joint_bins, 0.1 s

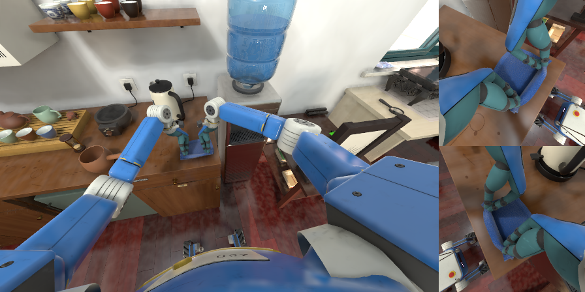R joints 59 29 -59 68 77 -78 22, 564 -44 860, -61 -2 -80, 71 44 -55, 0, tips 16 37 126, 21 51 126, 5 52 126. L joints 44 14 -23 67 45 -97 12, 569 64 860, -62 -1 -78, -72 40 57, 0, tips 15 -40 125, 21 -47 124, 4 -52 126. Torso joints 655. Base. Head -12 52. Camera 128 -15 1439, 61 -12 -78, -20 -98 0

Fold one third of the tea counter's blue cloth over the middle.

131 120 129 108 134 123 119 0 128 128 128 128 128 128 128 128 128 137 125 128 106 131 130 121 0 128 128 128 128 128 128 128 128 128 128 128 128 128 128 128
